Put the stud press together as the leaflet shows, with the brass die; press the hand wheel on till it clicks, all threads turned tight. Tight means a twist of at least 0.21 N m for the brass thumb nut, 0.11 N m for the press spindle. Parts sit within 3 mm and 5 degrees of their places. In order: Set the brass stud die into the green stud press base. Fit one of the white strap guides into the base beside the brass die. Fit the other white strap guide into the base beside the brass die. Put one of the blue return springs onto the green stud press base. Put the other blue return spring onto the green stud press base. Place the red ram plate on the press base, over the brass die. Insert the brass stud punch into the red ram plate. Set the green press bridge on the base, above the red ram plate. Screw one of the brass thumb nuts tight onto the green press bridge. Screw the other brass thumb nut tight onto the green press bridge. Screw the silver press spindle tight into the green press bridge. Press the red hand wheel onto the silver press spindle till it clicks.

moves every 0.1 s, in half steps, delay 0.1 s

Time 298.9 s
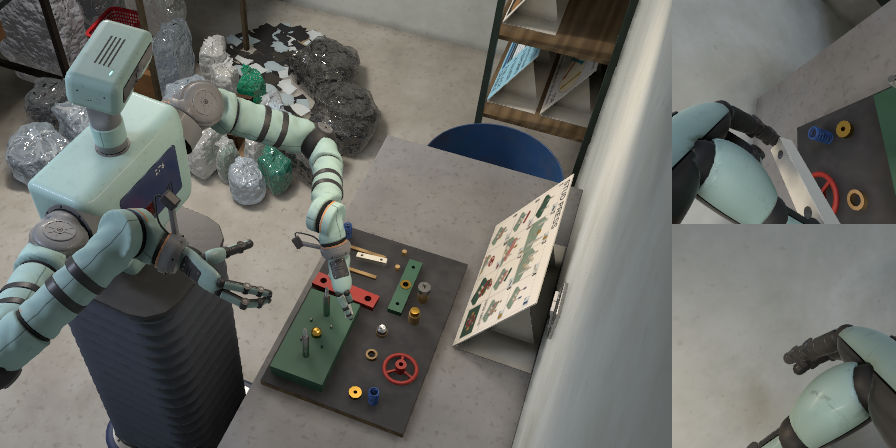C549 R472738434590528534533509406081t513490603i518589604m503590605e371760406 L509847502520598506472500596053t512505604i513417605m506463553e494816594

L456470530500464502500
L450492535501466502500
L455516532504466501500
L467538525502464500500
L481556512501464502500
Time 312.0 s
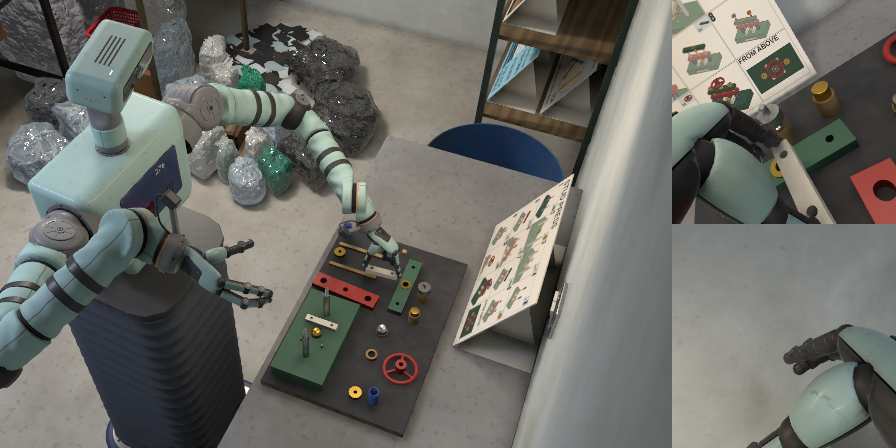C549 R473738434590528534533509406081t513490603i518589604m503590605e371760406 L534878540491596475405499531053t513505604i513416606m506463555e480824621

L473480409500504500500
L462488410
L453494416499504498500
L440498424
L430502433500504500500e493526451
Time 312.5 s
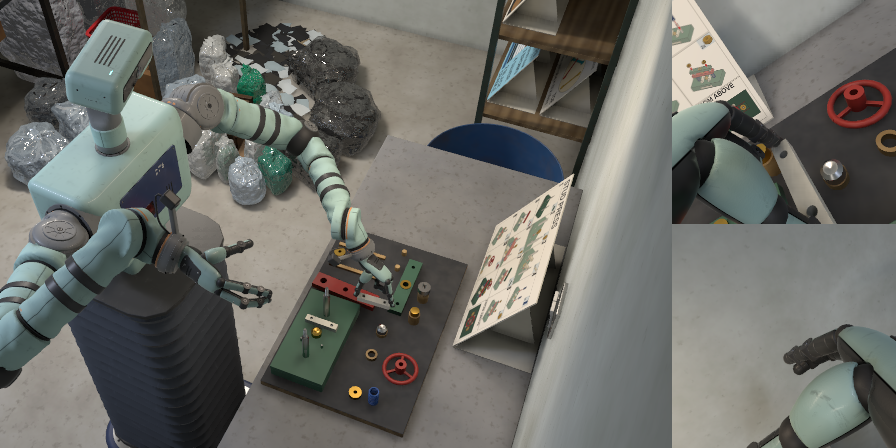C549 R472738434590528534533509406081t513490603i518589604m503590605e371760406 L525875515491596475406500534053t513505604i513416606m506463553e482832604

L422502442e490526458
L415506452500504500500
L410508464
L411508470500504500500
L416508473
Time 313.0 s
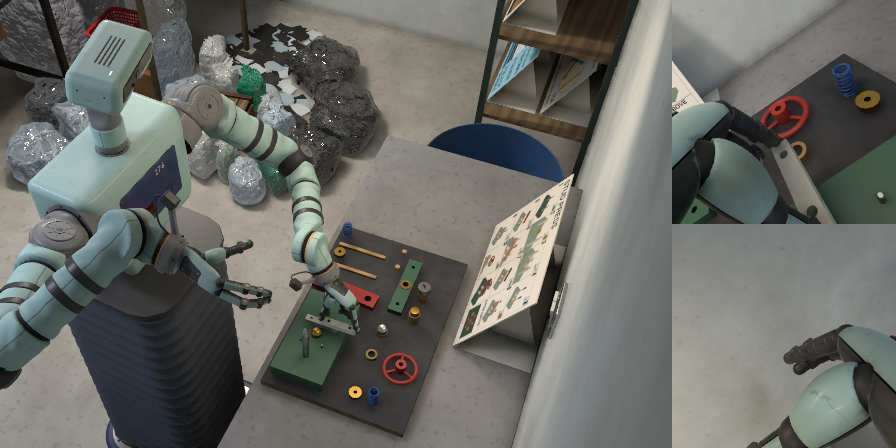C549 R472738434590528534533509406081t513490603i518589604m503590605e371760406 L502877501490597476407500536053t513505604i513416606m506463553e476840595

L437514480t499485502i501511502m500499499
L465522491500502502500
L486520499
hold
hold
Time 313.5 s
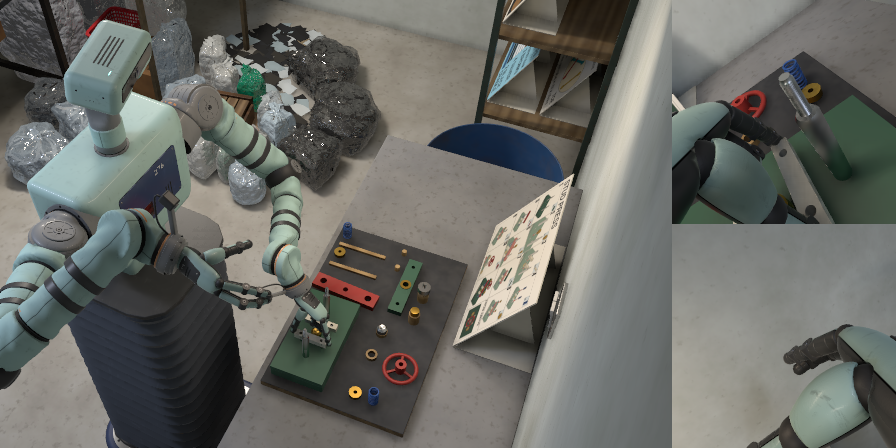C549 R472738434590528534533509406081t513490603i518589604m503590605e371760406 L490882497489597476407499538053t511504605i513416605m506462552e471845592

Lt502487502
hold
hold
L500498502500498498500
L500500502500496498500
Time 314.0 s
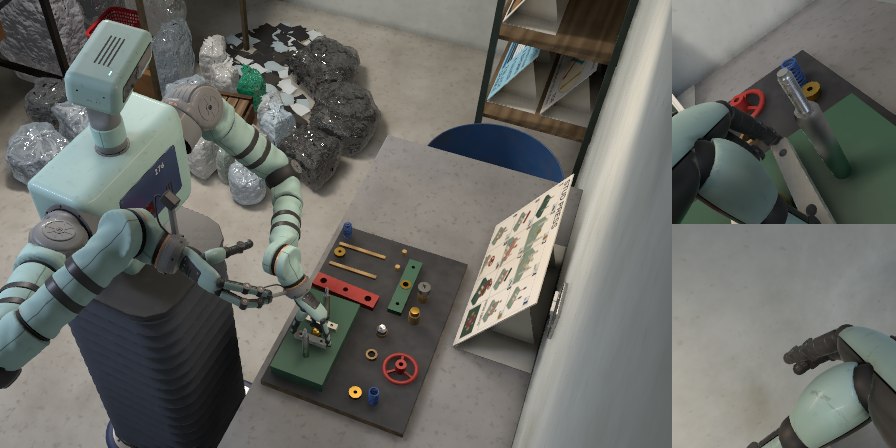C549 R472738434590528534533509406081t513490603i518589604m503590605e371760406 L491882497489597476407499538053t512504605i513416605m506462552e471845592

L499504504
L499506504
L500508502
L498510501
L498508501e502498500
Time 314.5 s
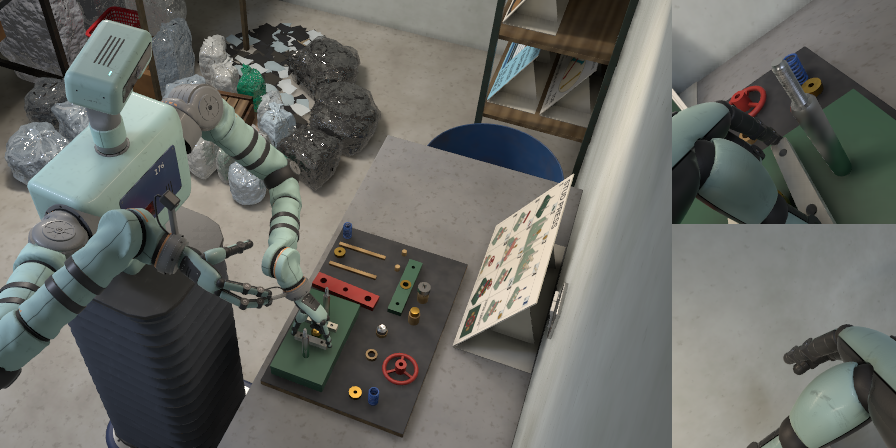C549 R472738434590528534533509406081t513490603i518589604m503590605e371760406 L491884498490597476407500536053t513504605i513416605m506462552e470845592

L500506502e504496501
L500504502
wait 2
Lt500490501i499510502
Lt500497501i500503501
Lt500501500i500499500
Lt500501500
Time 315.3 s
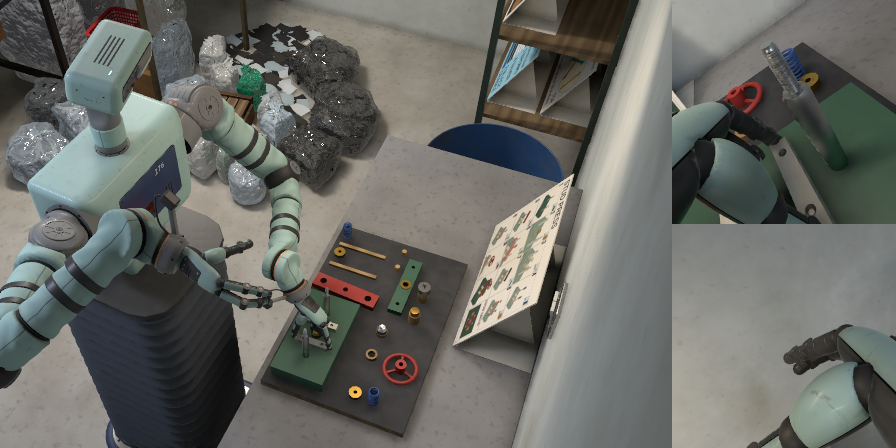C549 R472738434590528534533509406081t513490603i518589604m503590605e371760406 L491886498490597476407500536056t512507604i513413605m506462552e471845592

Lt500501500i500499500
Lt500502500i500498500
Lt500503499i500497499
Li501498499
Li500499500m500501502
Lm500500505
Lt501501500m500500506
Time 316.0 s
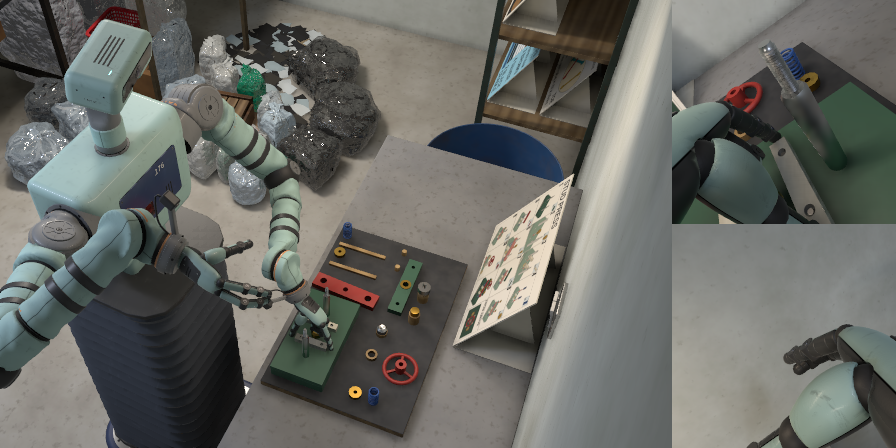C549 R472738434590528534533509406081t513490603i518589604m503590605e371760406 L491886498490597476407500536060t512509603i514411604m506462553e470845592

Lm500500505
Lm500500504
Lm500501504
L499494504
L502478507
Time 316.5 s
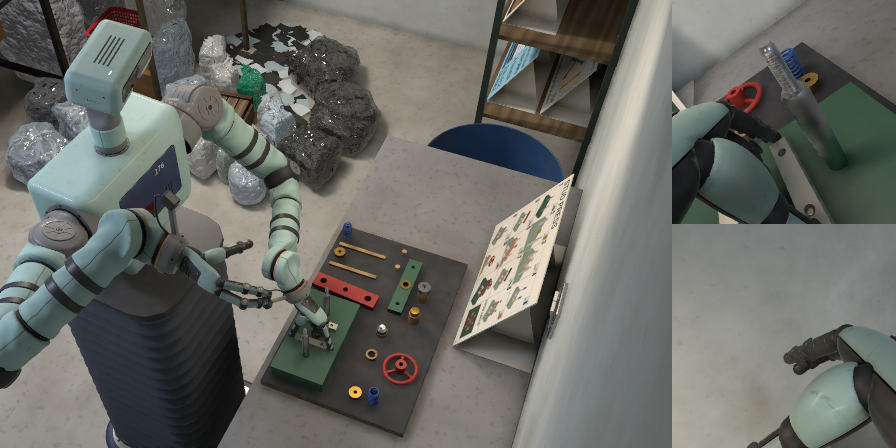C549 R472738434590528534533509406081t513490603i518589604m503590605e371760406 L491886498490597476407500536061t513510603i513411604m506463561e470845592

L509462506498500500500
L536466503493500502500
L565476497486500505500
L585484488482500506500e538466503
L594488480482500508500e539464491
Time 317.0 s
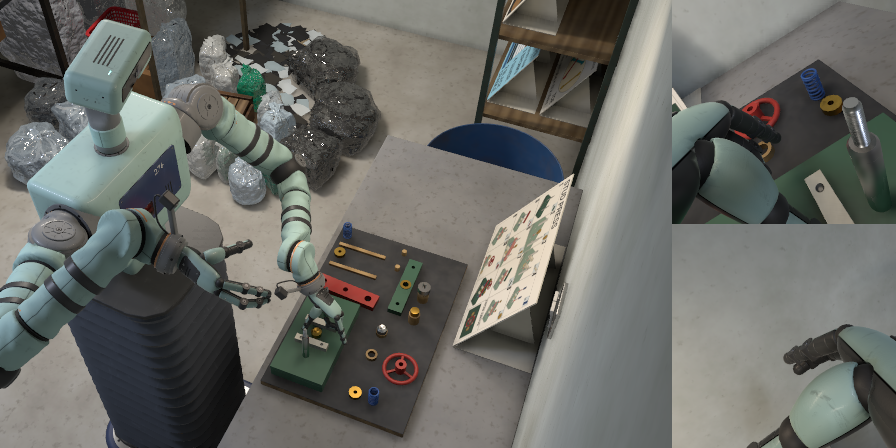C549 R472738434590528534533509406081t513490603i518589604m503590605e371760406 L503879496487594468407500537060t513510603i513411604m506463562e477840593

L589488464480500507500e534470471
L579490445478500507500
L564494431478500507500
L549496426480500505500
L534498436485500504500
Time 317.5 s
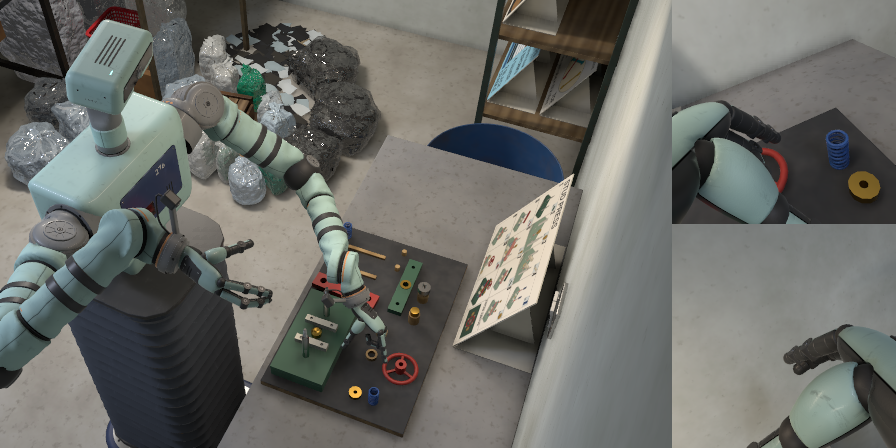C549 R472738434590528534533509406081t513490603i518589604m503590605e371760406 L524878480480585451407499537060t513510603i513411604m506463562e484833579

L524498454487500501500
L512496476
L503496495
hold
hold
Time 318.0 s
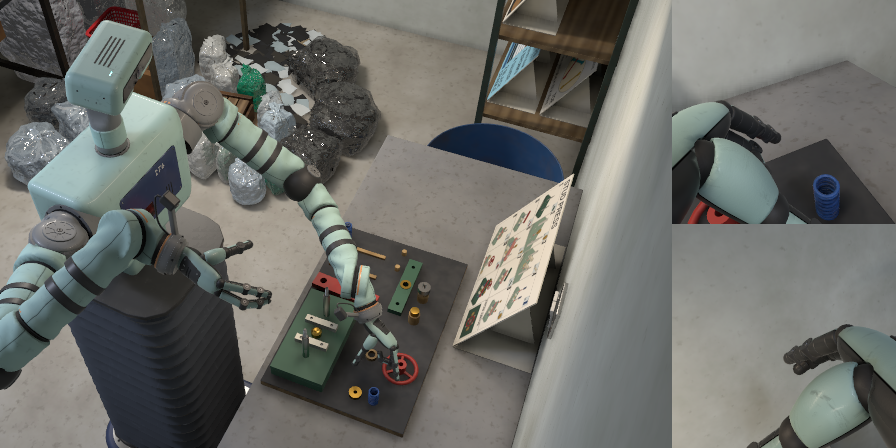C549 R472738434590528534533509406081t513490603i518589604m503590605e371760406 L527878473479582447407500538060t513510603i513411604m506463562e484831572

L498498501500500502500
L498498501
L498502500t500495501i500505501
L498510493t500490501i500510501
L498514489t500489501i500512501
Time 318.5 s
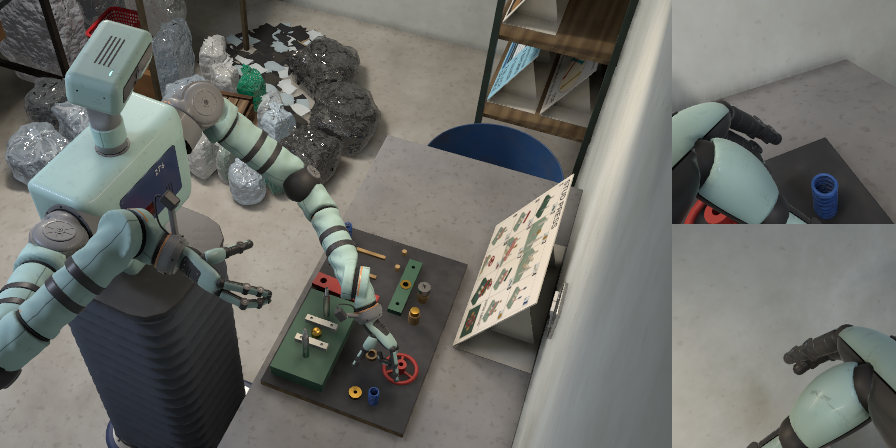C549 R472738434590528534533509406081t513490603i518589604m503590605e371760406 L527879472478582447407500538053t513506604i513417605m506463562e484831571

L499514487t500487500i500513500
L499514487t500489500i500513500
L498514489500500500500t500488500i500512500
L497516489t500494500i500505500
L496520491t500496500i500503500
